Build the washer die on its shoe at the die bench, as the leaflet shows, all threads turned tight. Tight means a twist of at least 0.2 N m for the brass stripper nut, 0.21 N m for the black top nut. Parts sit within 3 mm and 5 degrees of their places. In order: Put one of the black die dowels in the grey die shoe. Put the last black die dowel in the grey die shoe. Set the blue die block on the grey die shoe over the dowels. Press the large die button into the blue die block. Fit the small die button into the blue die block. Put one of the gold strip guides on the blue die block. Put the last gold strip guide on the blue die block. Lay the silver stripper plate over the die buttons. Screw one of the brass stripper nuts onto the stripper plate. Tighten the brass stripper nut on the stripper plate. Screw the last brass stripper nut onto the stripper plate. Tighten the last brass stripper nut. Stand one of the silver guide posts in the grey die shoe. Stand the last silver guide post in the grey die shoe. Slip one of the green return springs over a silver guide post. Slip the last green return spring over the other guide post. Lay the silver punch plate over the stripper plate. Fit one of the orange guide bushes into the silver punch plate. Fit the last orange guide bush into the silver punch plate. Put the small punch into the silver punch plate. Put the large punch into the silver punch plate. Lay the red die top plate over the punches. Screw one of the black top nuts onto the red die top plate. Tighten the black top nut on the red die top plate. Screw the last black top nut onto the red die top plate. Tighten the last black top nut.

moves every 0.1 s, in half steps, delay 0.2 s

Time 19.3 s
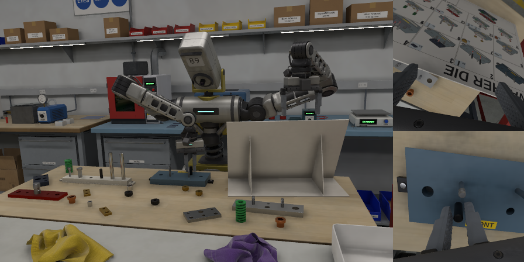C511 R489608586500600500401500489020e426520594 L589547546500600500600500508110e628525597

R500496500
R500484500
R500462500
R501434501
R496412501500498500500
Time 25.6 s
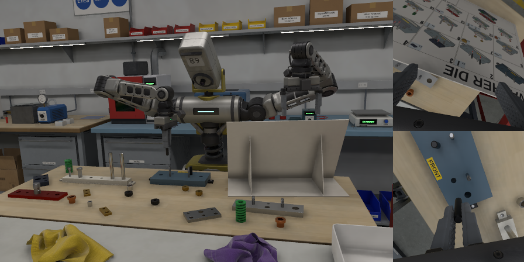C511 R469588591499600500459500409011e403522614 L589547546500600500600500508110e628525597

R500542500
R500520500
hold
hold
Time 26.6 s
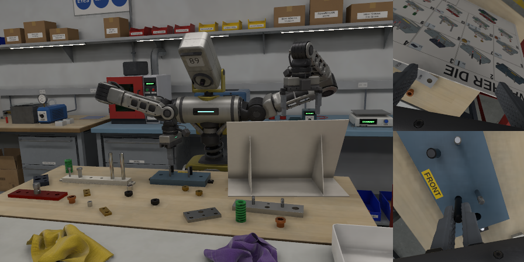C511 R470602591500600500459500409011e403527609 L589547546500600500600500508110e628525597

R501510501
R500510500
R500510500
R500516500
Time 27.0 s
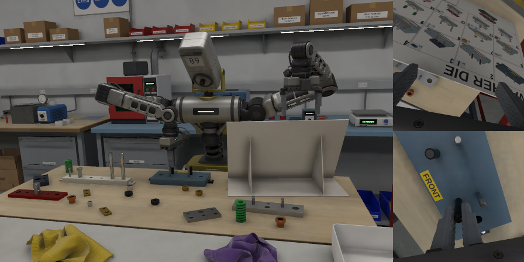C511 R470604591500600500459500409011e404528608 L589547546500600500600500508110e628525597

R500518500
R500518500
R500522500
R500526500
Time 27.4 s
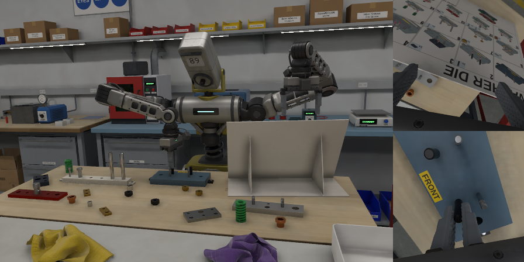C511 R470605591500600500459499409011e404528608 L589547546500600500600500508110e628525597

R500526500
R500524500
R500524500
R500524500
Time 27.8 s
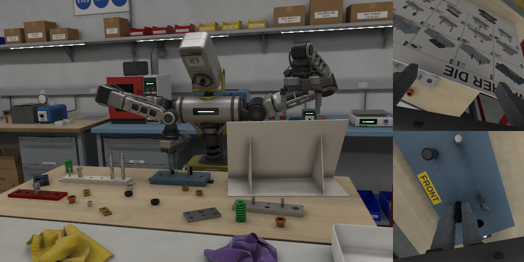C511 R470607591500600500459500409011e404529607 L589547546500600500600500508110e629525597

hold
R499500499500500500500
hold
hold
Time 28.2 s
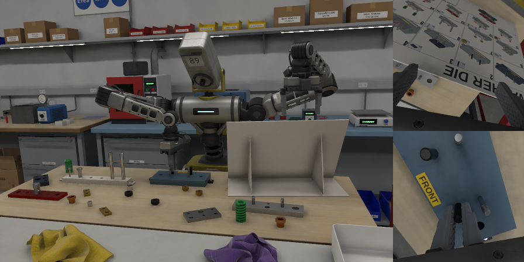C511 R470608591500600500459500409011e404530607 L589547546500600500600500508110e629525597

hold
hold
hold
R500500500500500500510
hold
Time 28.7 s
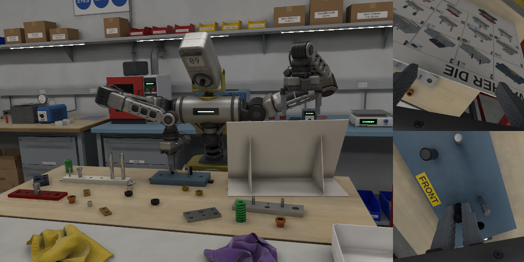C511 R470608591500600500459500409011e404530607 L589547546500600500600500508110e628525597

hold
hold
hold
R500490500
R500474500
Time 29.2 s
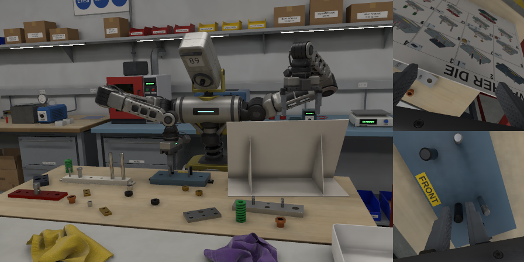C511 R470608591500600500459500409021e404530607 L589547546500600500600500508110e628525597

R500448500
R497422500
R492406500
R479404500500502500540
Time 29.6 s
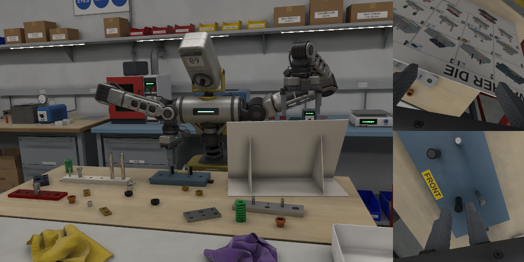C511 R470597591500600500459500409021e403525611 L589547546500600500600500508110e628525597

R449422501500508500540e464486565
R416448500503514500540e448508583
R391474502503516500518e442532594
R378492500500518500500
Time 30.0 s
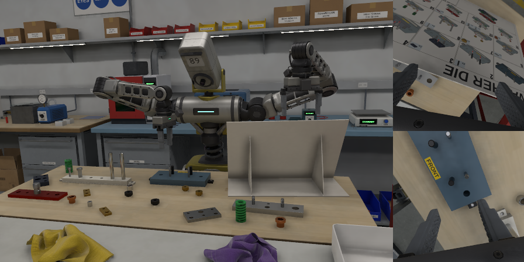C511 R459580591500600500454500411062e395523625 L589547546500600500600500508110e628525597

R374500501499518501500
R373502500500518503500
R373502500501520501500
R373502500501520501500
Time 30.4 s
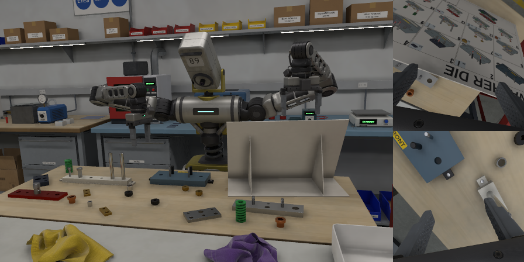C511 R432579592501600499443500418071e385535646 L589547546500600500600500508110e628525597

R371502501500520503500
R373502500500518503500
R373502500501518501500
R371504498501520501500
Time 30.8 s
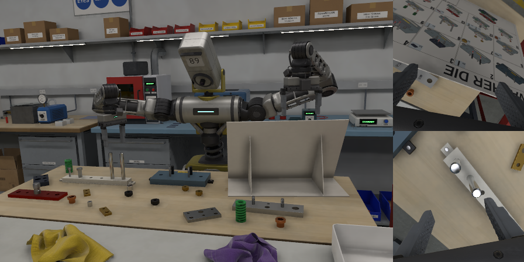C511 R405579593501600499431500427071e384544659 L589547546500600500600500508110e628525597

R370508500500520503500
R370516500500518503500
R373536500501518504500
R371560498501520504500e501498489
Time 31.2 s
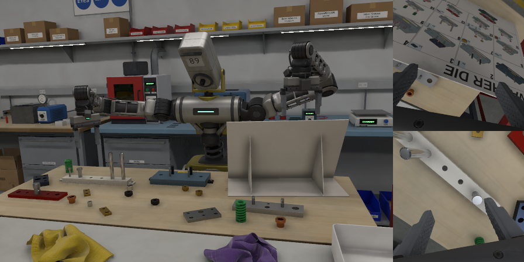C511 R377580594502600500422501438071e384547662 L589547546500600500600500508110e628525597

R371576498500520503500e500494479
R371582498500518503500e500492465
R378580500500518503500e501492448
R391574499501516504500
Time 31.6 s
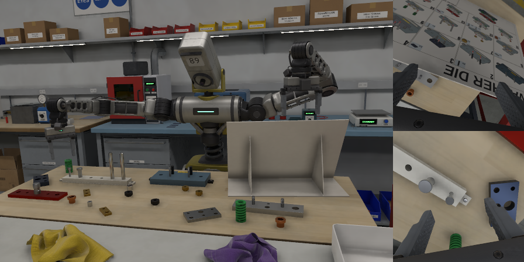C511 R349595594502600500413501450071e383546657 L589547546500600500600500508110e629525597

R412558499501512504500
R442540499500508503500
R469522499
hold
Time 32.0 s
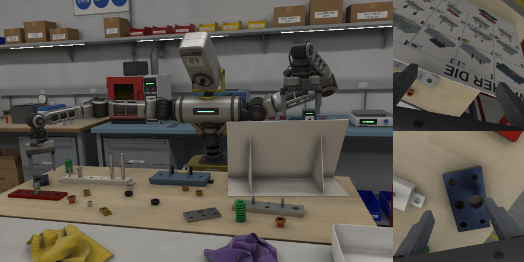C511 R331608595502600500409501459071e384547643 L589547546500600500600500508110e629525597

R497502497500500503500
hold
hold
R499516501
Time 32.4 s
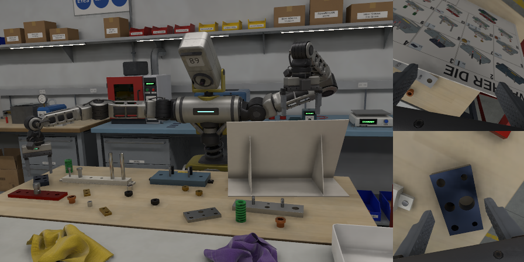C511 R329609595500600500409500459071e384547641 L589547546500600500600500508110e629525597

R499530499500498500500
R499534499
R500530500
R500522500
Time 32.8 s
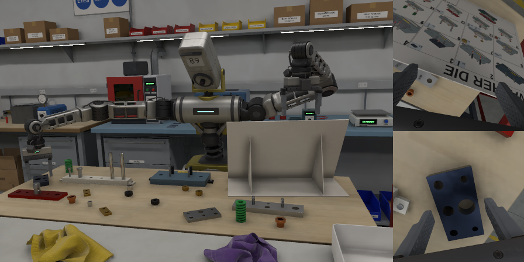C511 R329614595500600500409500458071e384549640 L589547546500600500600500508110e628525597

R500512497500500500460
R500504497500500500460
R499500499500500500460
R500500500500500500490
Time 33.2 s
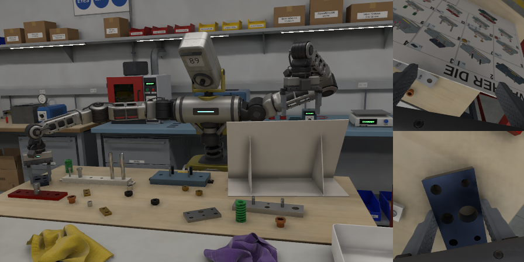C511 R329617595501600500409500458059e384551639 L589547546500600500600500508110e628525597

R500500500500500500490
R500500500500500500490
R500498500
R500484500
R501466499
R506432497
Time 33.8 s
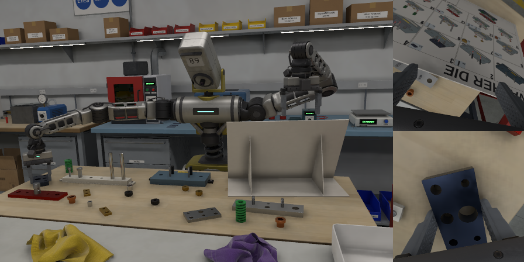C511 R329616595501600500409501458059e384550640 L589547546500600500600500508110e629525597

R516400499499498501500
R544388498499492501500
R575392496500486500500
R604398495501482499500
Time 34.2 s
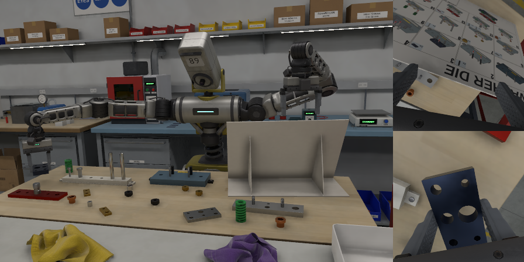C511 R334598594500600500410500456059e384544647 L589547546500600500600500508110e628525597

R619406494500480500500
R628432495500480500500
R628462495501478499500
R628484495500478497500
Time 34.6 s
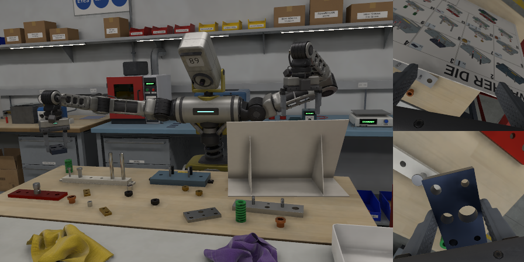C511 R358580593499600500418499443059e384544658 L589547546500600500600500508110e628525597

R629492493500478497500e501500510
R630496495501478499500e501488499
R632496493500478500500
R630496495500478497500
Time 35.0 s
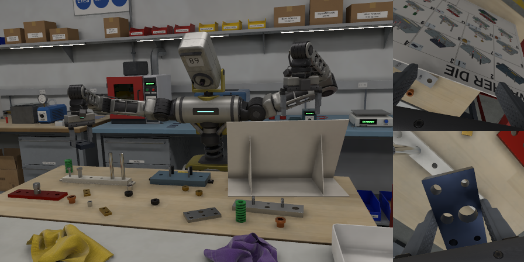C511 R385578591499600500428499431059e384544660 L589547546500600500600500508110e628525597

R630498495500478497500
R629498493501478499500
R629496493501478499500e511454444
R630496495501478499500e517448436
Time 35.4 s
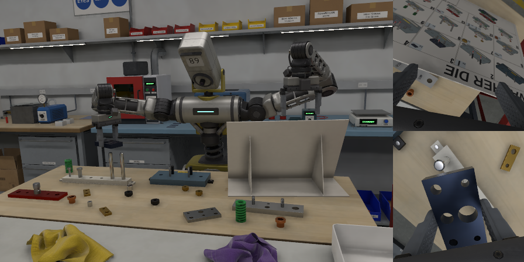C511 R413578589499600500440499420059e384539653 L589547546500600500600500508110e628525597

R630496495500478497500e525448426
R630498495500478497500e535446417
R630498495501478499500e547444409
R630498495501478499500e558448404
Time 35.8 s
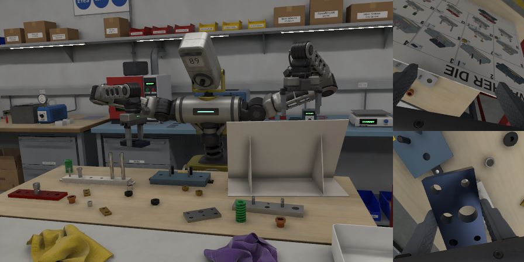C511 R441578587499600499454499411059e389528637 L589547546500600500600500508110e628525597

R629502496500478497500e570454404
R622522497500478497500e575468407
R608546496501482499500e575486410
R577568498501488499500e560508426
